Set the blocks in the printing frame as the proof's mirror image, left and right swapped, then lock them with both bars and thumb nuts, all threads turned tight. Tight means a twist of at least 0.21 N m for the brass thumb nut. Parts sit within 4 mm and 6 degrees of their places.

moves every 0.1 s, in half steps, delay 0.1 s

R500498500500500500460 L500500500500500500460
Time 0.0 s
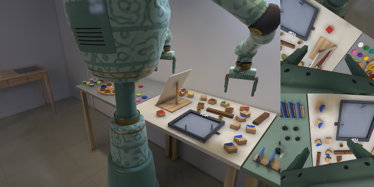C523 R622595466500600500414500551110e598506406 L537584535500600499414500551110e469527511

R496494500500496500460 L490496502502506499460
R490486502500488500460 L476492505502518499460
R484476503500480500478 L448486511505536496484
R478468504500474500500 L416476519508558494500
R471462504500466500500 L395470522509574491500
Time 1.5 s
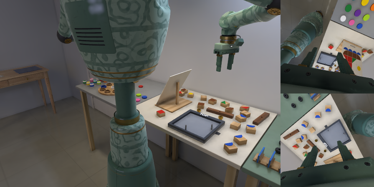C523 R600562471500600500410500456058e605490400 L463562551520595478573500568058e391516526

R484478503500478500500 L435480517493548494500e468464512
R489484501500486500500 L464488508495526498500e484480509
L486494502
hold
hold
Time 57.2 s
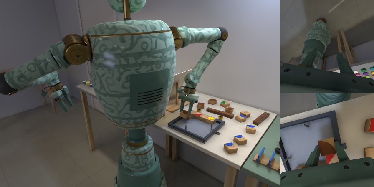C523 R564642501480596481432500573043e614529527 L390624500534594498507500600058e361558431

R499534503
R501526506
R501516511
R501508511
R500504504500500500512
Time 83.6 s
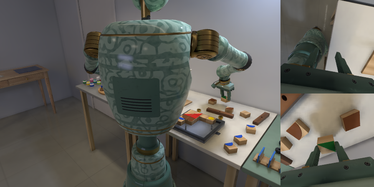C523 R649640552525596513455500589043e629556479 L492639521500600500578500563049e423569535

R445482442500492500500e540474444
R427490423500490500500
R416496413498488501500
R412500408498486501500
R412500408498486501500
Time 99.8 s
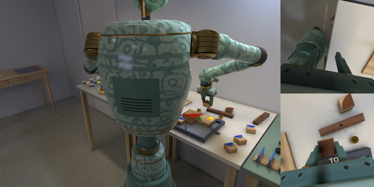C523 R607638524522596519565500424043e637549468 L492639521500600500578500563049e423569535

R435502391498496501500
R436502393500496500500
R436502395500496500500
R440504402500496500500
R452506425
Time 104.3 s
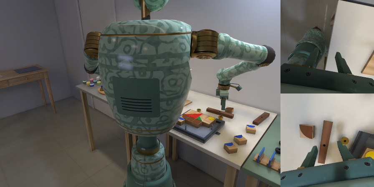C523 R635642523505600500457502410058e639547463 L492639521500600500578500563049e422569535

R571522544502544508500
R549524530502530504500
R527520516501516502500
R511512506500506500500
hold
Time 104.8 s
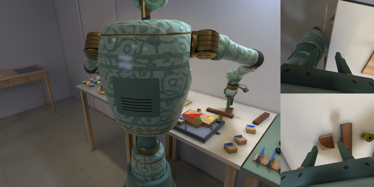C523 R647647531500600500436500423058e634553471 L492639521500600500578500563049e422569535

hold
R499500498500500500500
hold
hold
R499516498
R498532496500502500500
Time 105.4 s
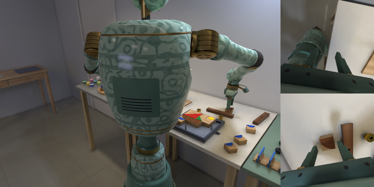C523 R647648531500600500436500423058e634554471 L492639521500600500578500563049e423569535

R498532496
R499520498499500498478
hold
hold
R502500499
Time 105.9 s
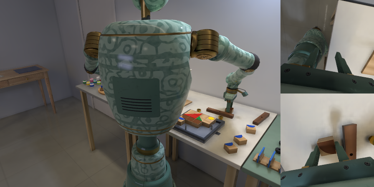C523 R647653531500600500435500424043e632557473 L492639521500600500578500563049e423569535

hold
R502490499
R500478500500500500490
R500456500
R497440499e522460481
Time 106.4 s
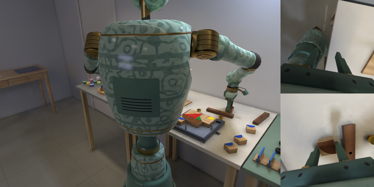C523 R647648531500600500435500424043e634554471 L492639521500600500578500563049e423569535

R492448493500490500500e521462479
R482468484500474500500
R466478469501452502500
R451482456501432502500
R441490448500422500500
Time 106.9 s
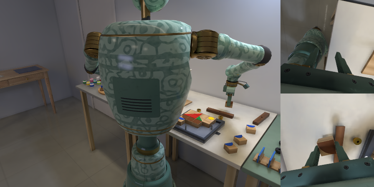C523 R642639526500600501458501409043e638547465 L492639521500600500578500563049e422569535

R438496447498418501500
R441498448498418501500
R440500446498418501500
R440500446498418501500
R440500446500418500500
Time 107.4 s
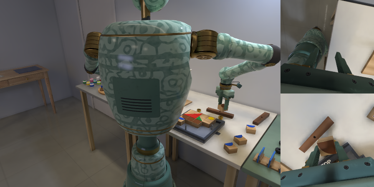C523 R625638511500600500534500406043e642545453 L492639521500600500578500563049e422569535

R440498446501416502500e504488476
R440500446499416503500
R441500448498418501500
R440500446500418500500
R441498448500418500500
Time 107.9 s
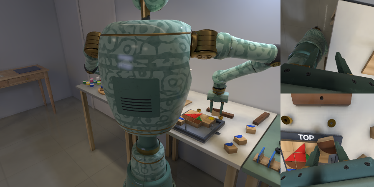C523 R609638497500600500591500459043e642543447 L492639521500600500578500563049e422569535

R440500446498416501500
R440500446498416501500
R442500445500418500500
R444502449500420500500
R445504453498424501500
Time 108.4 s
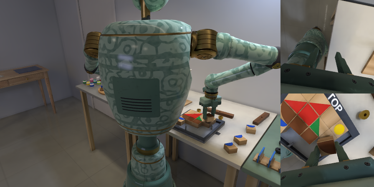C523 R593639482500600500593500536043e642545444 L492639521500600500578500563049e423569535

R459504464498442501500
R473504475499464503500
R487502486501482502500
R496500495500494500500
R500500500
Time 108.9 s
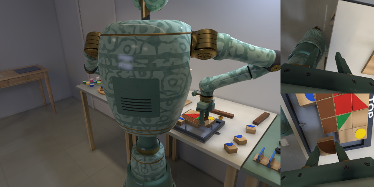C523 R585640474499600500572500569043e641549446 L492639521500600500578500563049e423569535

hold
R501502502
R499516503500502500500
R496532506500504500500
R497538503e493518523
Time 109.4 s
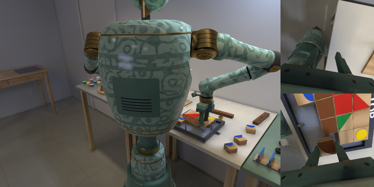C523 R585642475500600499573501569043e641550447 L492639521500600500578500563049e423569535

R498536501
R495526504
R494514505
R495506504
R495504504502500499510
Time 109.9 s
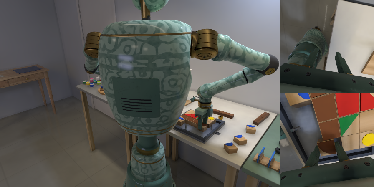C523 R584650476500600499573501568043e639555452 L492639521500600500578500563049e423569535

R495502504502500499506
R500498500503500497500
R503492497518498481500
R505484496531500466500
R508484507529500471500
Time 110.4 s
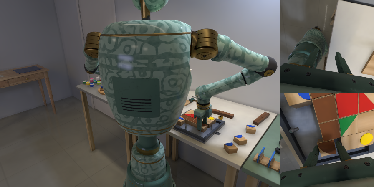C523 R584649476513598512572482567049e637559452 L492639521500600500578500563049e422569535

R515490517517500485500
R518496520
R517498518
R509500509
hold
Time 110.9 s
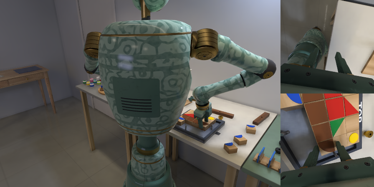C523 R587647480519596519571473566050e637559451 L492639521500600500578500563049e423569535

R499500498
R495496494498500501500
R494480492489500509500
R499464494482502517509
R517468494485510516500
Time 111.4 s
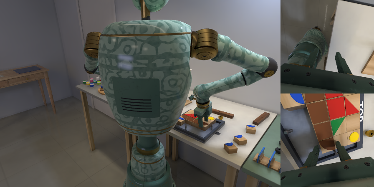C523 R587643479513599512572483567058e639555450 L492639521500600500578500563049e423569535

R541484494492522506500
R578496488492540502500
R610500485490556502500
R627498484491566504500
R630498482491568504500
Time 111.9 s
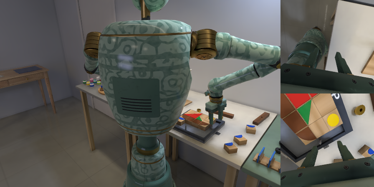C523 R610641476510600498594491533058e643541436 L492639521500600500578500563049e422569535

R632500481489568505500
R631502484490568507500
R625508484493566508500
R614514485494562507500
R584520490495546504500
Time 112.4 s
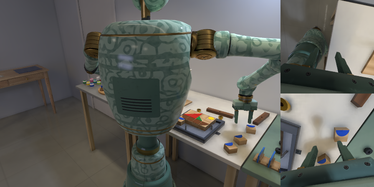C523 R641643472499599488597498476058e643535429 L492639521500600500578500563049e422569535

R549522493499526503500
R522514496500512500500
hold
hold
hold
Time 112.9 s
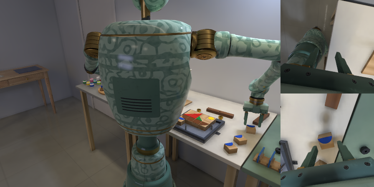C523 R651646471495599487591500459058e643537431 L492639521500600500578500563049e422569535

R497520499500498500500
R495536498
R495532498
R498520501500498500478
R500510500
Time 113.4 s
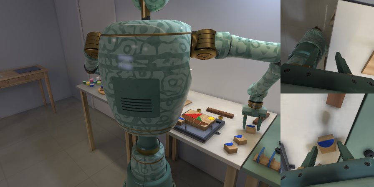C523 R651652471495599487592500460055e643540434 L492639521500600500578500563049e423569535

hold
hold
R499500498
R499492498500500500490
R500478500
R500456500
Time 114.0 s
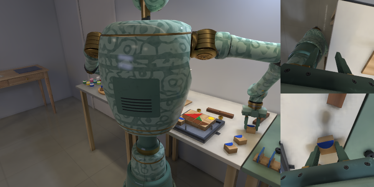C523 R651651471495599487592500460043e643540434 L492639521500600500578500563049e423569535

R497440499
R486446502500502500500
R467464504498506501500
R434478510498510501500
R404486516500512500500
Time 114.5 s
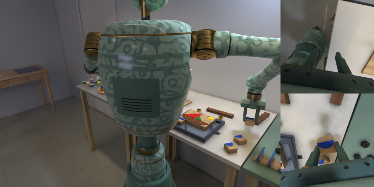C523 R643639472494599487590499456043e642534427 L492639521500600500578500563049e423569535

R387494517501514502500
R380498518501516502500
R380498518500516500500
R379498518500516500500e504524547
R379500518501516502500
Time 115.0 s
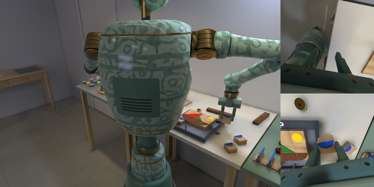C523 R614638476493599488584499446043e643537431 L492639521500600500578500563049e423569535

R381498519501518502500
R380500516500518500500
R380500516500516500500
R382500517501516502500
R389502516501516502500
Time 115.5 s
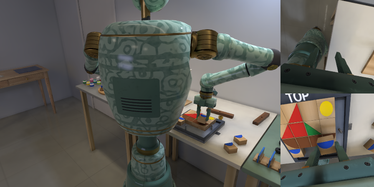C523 R578639481491599490574500433043e640552455 L492639521500600500578500563049e423569535

R415504512501512502500
R448504506501508502500
R477502502
R493500499500502500500
hold
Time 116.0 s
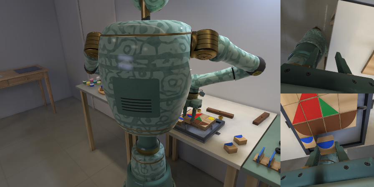C523 R565639483490599491569500428043e634559465 L492639521500600500578500563049e423569535

hold
R504518500
R506534499
R504538498
R503534501500502500500
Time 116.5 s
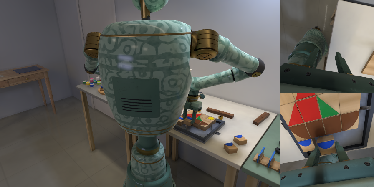C523 R566645483490599490569500428043e633562465 L492639521500600500578500563049e422569535

R503526503
R507516506500500500500
R506508504
R503504503500500500510
R503502503500500500506
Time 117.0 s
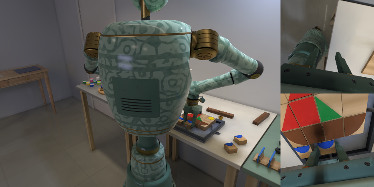C523 R567650483489599490569500428043e632563464 L492639521500600500578500563049e422569535

hold
hold
R497498497503500503500
R490490492521500517500
R485484487534500531500
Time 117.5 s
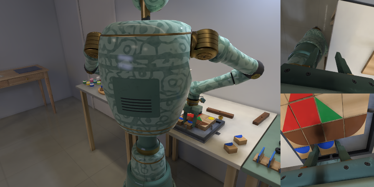C523 R566650484487599493569504428049e633563464 L492639521500600500578500563049e423569535

R483484497530500526500
R481490511517500514500
R481496520507500506500
R485498520
R492498512
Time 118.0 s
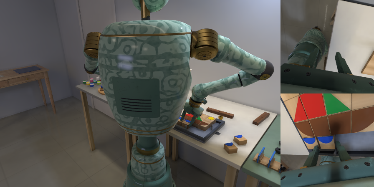C523 R562647485472595510567527431049e636561453 L492639521500600500577500563049e422569535

hold
R503500497501500502500
R506496493498500501500
R505478491489500490500
R505462491480498481509
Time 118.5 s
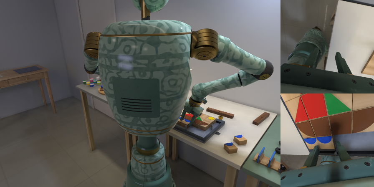C523 R562646485472596508567525430049e636561454 L492639521500600500578500563049e423569535

R514470483485492483500
R530488464495482489500
R553498434498466492500
R574500411500450491500
R584500400502444490500
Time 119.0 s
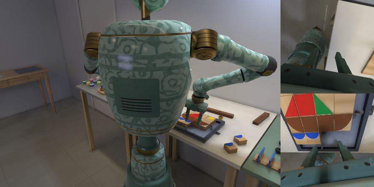C523 R574641472486599497584511448058e640553448 L492639521500600500578500563049e422569535

R586500395504444489500
R586500395504444489500
R587502396506444489500
R584508400506444489500
R578516407505448491500
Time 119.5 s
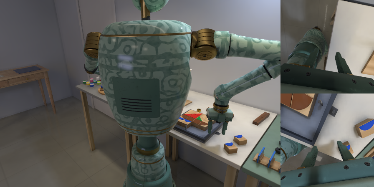C523 R597642443497600497600503498058e641534421 L492639521500600500578500563049e422569535

R557522432505462496500
R534524460503476497500
R517516484
hold
R500500500500500500500
